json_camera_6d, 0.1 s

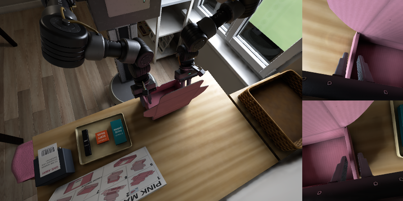R -23 12 707, 13 73 68, -90 37 -23, 26. L 189 -66 747, 13 73 67, -90 37 -24, 23. Base. Camera 720, 4 -44 -90
{"right": {"position": [-0.023, 0.012, 0.707], "rotation": [0.413, 0.580, -0.702, -0.902, 0.367, -0.227], "gripper": 0.026}, "left": {"position": [0.189, -0.066, 0.747], "rotation": [0.421, 0.570, -0.706, -0.898, 0.371, -0.236], "gripper": 0.023}, "base": [0.000, 0.000, 0.000]}

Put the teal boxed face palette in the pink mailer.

{"right": {"position": [-0.040, 0.003, 0.686], "rotation": [0.418, 0.618, -0.666, -0.902, 0.368, -0.224], "gripper": 0.049}, "left": {"position": [0.200, -0.090, 0.738], "rotation": [0.581, 0.609, -0.541, -0.814, 0.426, -0.394], "gripper": 0.021}, "base": [0.000, 0.000, 0.000]}
